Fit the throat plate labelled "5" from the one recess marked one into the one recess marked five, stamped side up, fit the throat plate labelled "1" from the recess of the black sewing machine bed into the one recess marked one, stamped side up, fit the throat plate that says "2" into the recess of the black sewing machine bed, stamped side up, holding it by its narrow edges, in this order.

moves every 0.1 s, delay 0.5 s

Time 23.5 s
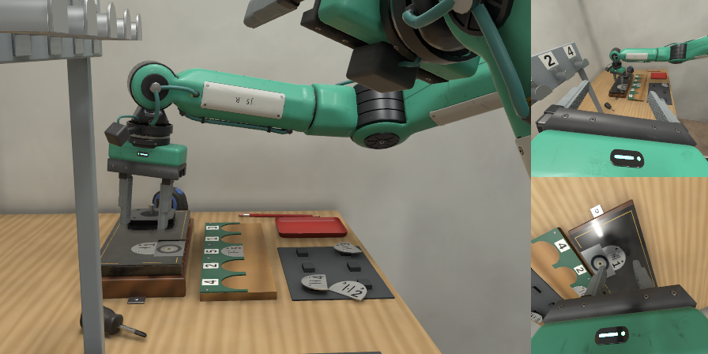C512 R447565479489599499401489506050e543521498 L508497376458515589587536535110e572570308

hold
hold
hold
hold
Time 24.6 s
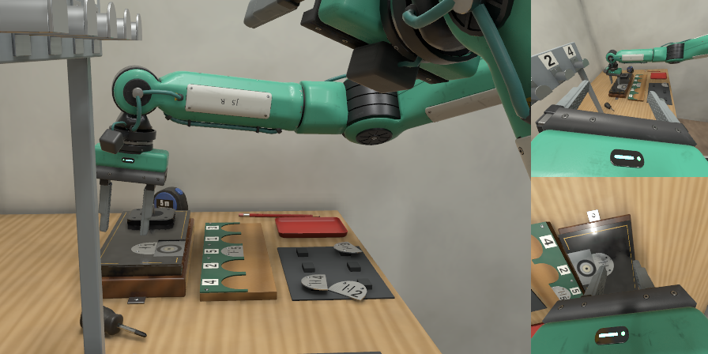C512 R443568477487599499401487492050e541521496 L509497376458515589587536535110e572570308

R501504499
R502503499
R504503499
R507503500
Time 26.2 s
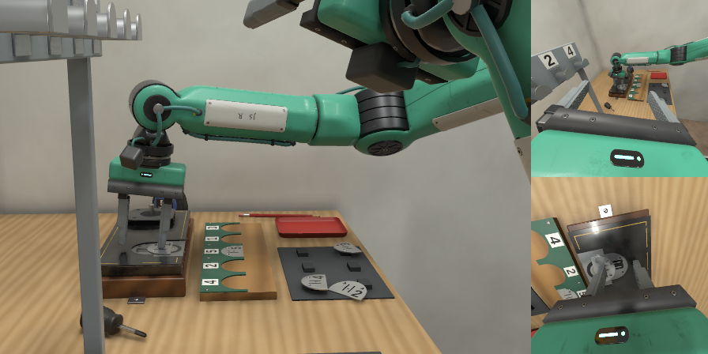C512 R451572478489599500401489492050e547526501 L508497376458515589587536535110e572570308

hold
hold
hold
hold
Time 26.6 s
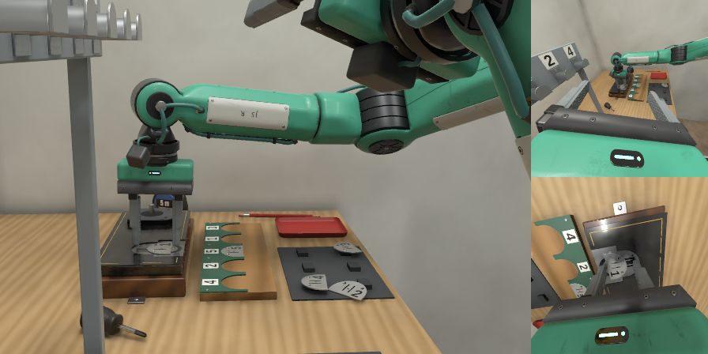C512 R456573478498600501400498492050e547525502 L509497376458515589587536535110e572570308

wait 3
R501502499
R501504498500500499500
R501505498
R501502499
hold
R502500500
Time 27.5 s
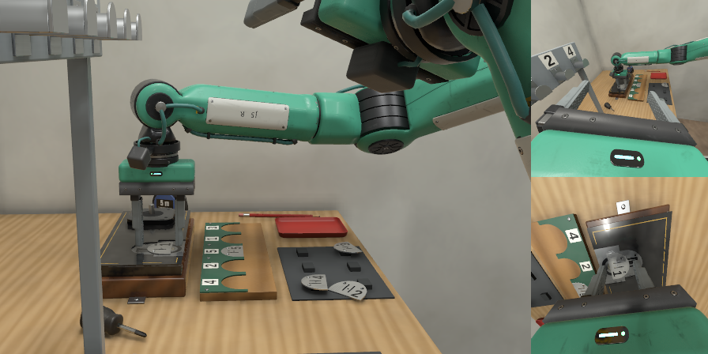C512 R457573478499600501400499492050e547526502 L508497376458515589587536535110e572570308

R502500500500500500478
hold
hold
hold
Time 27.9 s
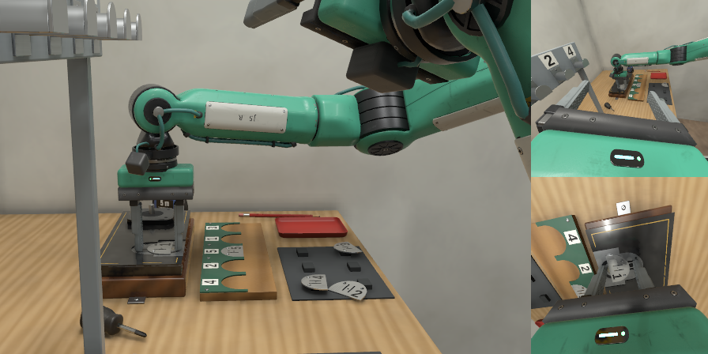C512 R457575478500600501400500492050e547526501 L509497376458515589587536535110e572570308

hold
hold
R502497501
R504493503500500501500
R508489509501500504500
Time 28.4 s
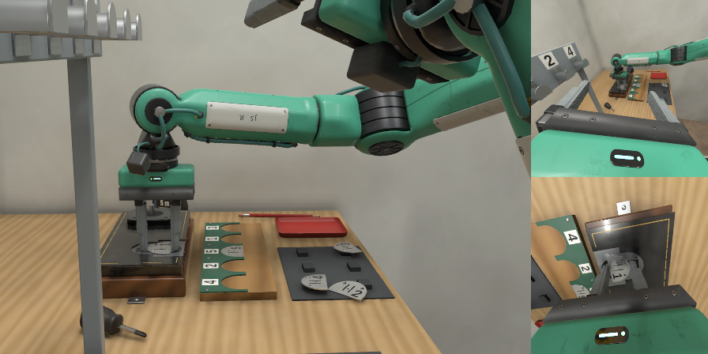C512 R457575478499600500400499492037e547526501 L509497376458515589587536535110e572570308

R513488516502500506500
R519490525503500508500
R524493531503500509500
R530498537502500507500e539506534
R533501540501500504500e539503532
R535506540500500500500
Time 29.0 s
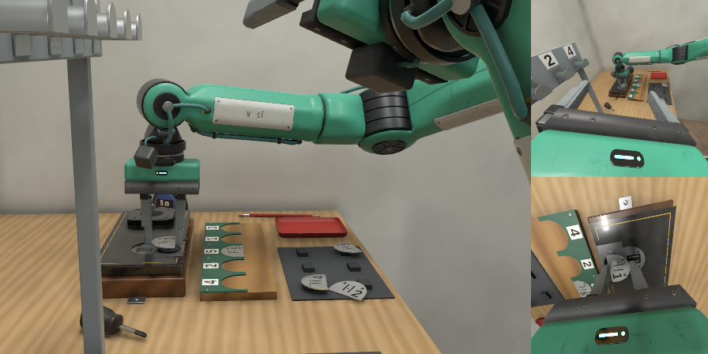C512 R459571482495600502400495492037e551526508 L508497376458515590587536535110e572570308

R535508539498500495500
R532509534497500492500
R528510528497500491500
R523512521498500492500
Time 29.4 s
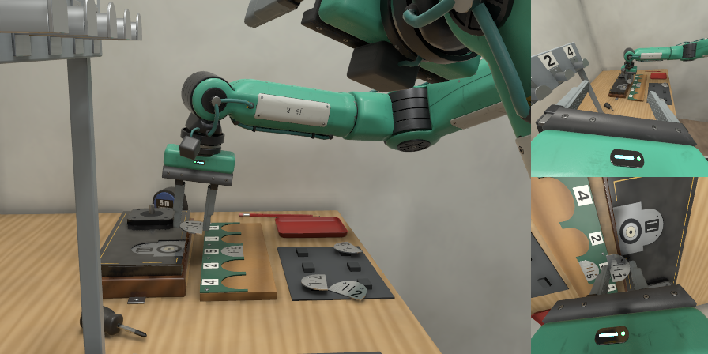C512 R471570497484599505402485491037e567527523 L509497376458515590587536535110e572570308

R517511515499500494500
R510508508
R504505503500500499500
R502502500
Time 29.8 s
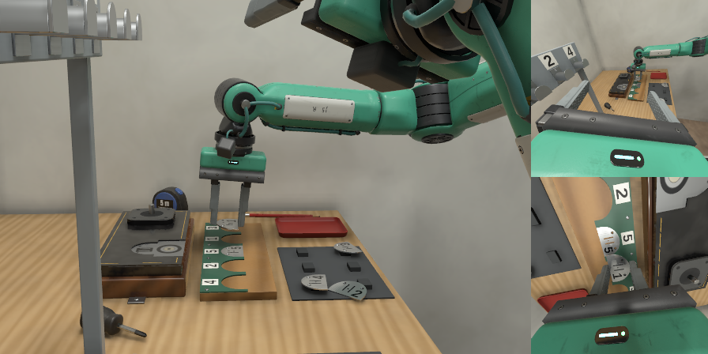C512 R484575512493600502401494491037e578525532 L509497376458515589587536535110e572570308

hold
hold
hold
hold
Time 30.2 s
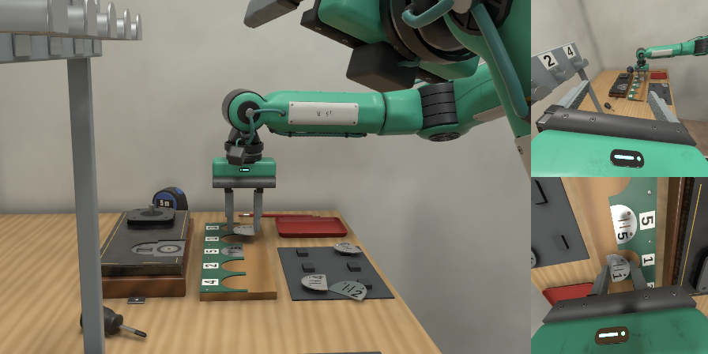C512 R488579517499600501400499492037e580525533 L508497376458515589587536535110e572570308

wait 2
R500502499
R500505499
R501506499
R501505499499501500500
R501503499
R501501499500500500500
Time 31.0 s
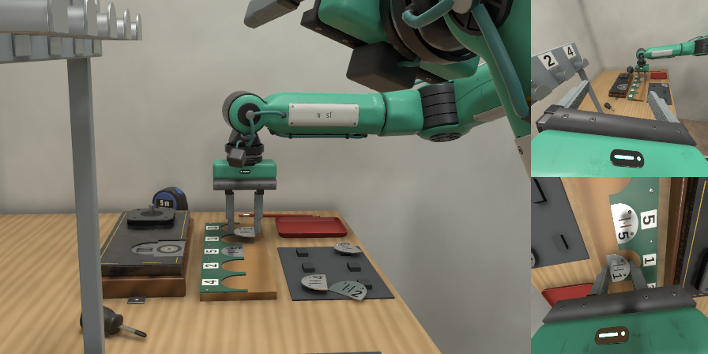C512 R488580517499600501400499492037e580525533 L509497376458515589587536535110e572570308

R501500499
R501499499500500500510
R501499499500500500509
hold
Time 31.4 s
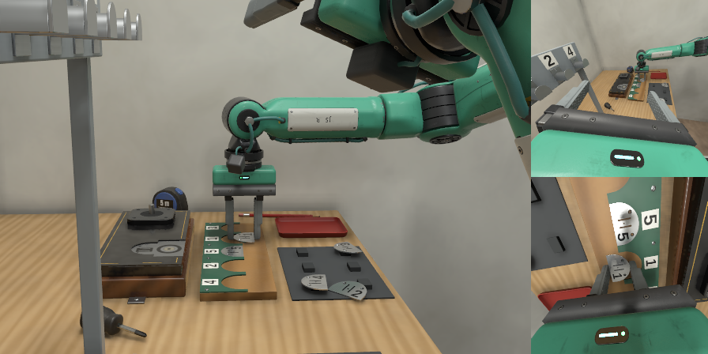C512 R488582517499600500400499492037e580526533 L508497376458515589587536535110e572570308

hold
R501499499500500501500
R500499499500500504500
R499498499500500507500
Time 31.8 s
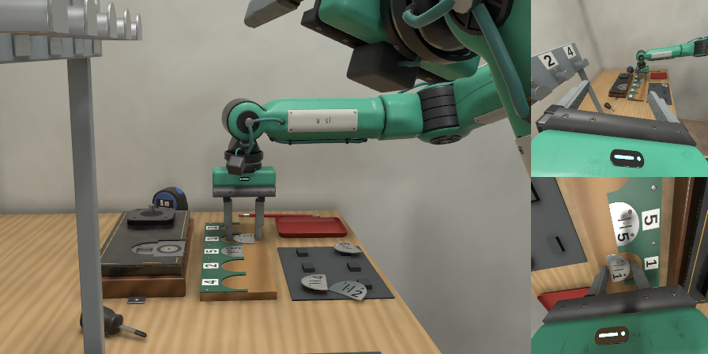C512 R488583517499600500400499492047e580526533 L509497376458515589587536535110e572570308

R496498499500500506500
R493499499
R488500498
R486499498
